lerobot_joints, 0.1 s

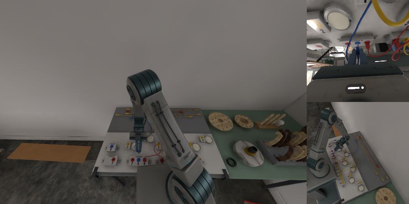R joints -35 41 -7 122 31 60 8, 276 220 98, -67 6 -74, -9 -100 0, 11. Torso joints 569. Base. Camera 6 144 785, 72 -5 -69, -7 -100 0
{"j1.pos": -35.1, "j2.pos": 40.5, "j3.pos": -6.6, "j4.pos": 121.6, "j5.pos": 30.8, "j6.pos": 59.7, "j7.pos": 7.9, "grip.pos": 10, "t1.pos": 568.9, "forward.pos": 0.0, "left.pos": 0.0, "turn_left.pos": 0.0}

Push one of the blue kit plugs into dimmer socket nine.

{"j1.pos": -35.8, "j2.pos": 40.5, "j3.pos": -5.3, "j4.pos": 124.4, "j5.pos": 32.3, "j6.pos": 56.7, "j7.pos": 7.5, "grip.pos": 0, "t1.pos": 568.9, "forward.pos": 0.0, "left.pos": 0.0, "turn_left.pos": 0.0}
